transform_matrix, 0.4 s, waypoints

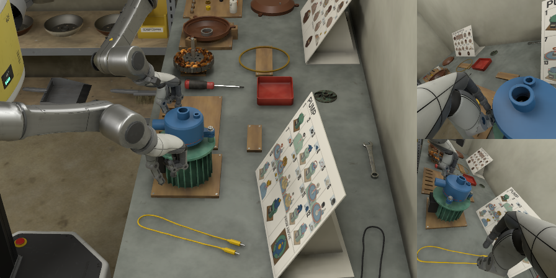R 582 -328 225, 0 0 -100, 71 70 0, 9, tips 16 32 134, 17 69 136, 7 47 81, -11 44 71. L 555 14 173, 10 -8 -99, -57 -82 1, 0, tips 17 -39 133, 18 -64 134, 7 -47 77, -11 -44 68. Base. Camera 798 -1569 1246, -7 80 -59, 100 6 -4
right matrix: -0.704 0.710 0.001 0.582 0.710 0.704 0.004 -0.328 0.002 0.004 -1.000 0.225; gripper: 0.009; thumb: 0.016 0.032 0.134; index: 0.017 0.069 0.136; middle: 0.007 0.047 0.081; ring: -0.011 0.044 0.071
left matrix: 0.813 -0.573 0.103 0.555 -0.567 -0.819 -0.084 0.014 0.132 0.010 -0.991 0.173; gripper: 0.000; thumb: 0.017 -0.039 0.133; index: 0.018 -0.064 0.134; middle: 0.007 -0.047 0.077; ring: -0.011 -0.044 0.068
base: 0.000 0.000 0.000

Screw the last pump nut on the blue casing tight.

right matrix: -0.704 0.710 0.001 0.582 0.710 0.704 0.004 -0.328 0.002 0.003 -1.000 0.225; thumb: 0.015 0.033 0.134; index: 0.016 0.069 0.136; ring: -0.011 0.044 0.070
left matrix: 0.842 -0.530 0.104 0.555 -0.526 -0.848 -0.063 0.015 0.122 -0.002 -0.993 0.173; thumb: 0.021 -0.072 0.117; index: 0.023 -0.034 0.119; middle: 0.007 -0.047 0.076
